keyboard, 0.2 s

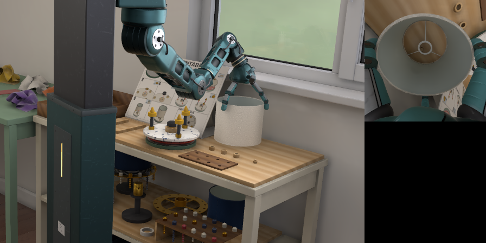R 247 508 2219, 0 100 0, -98 0 22, 148, tips 0 -98 144, 84 48 144, -85 49 144. Base. Camera 1449, 1 25 97, 100 -6 0

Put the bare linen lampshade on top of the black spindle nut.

> a1 s1
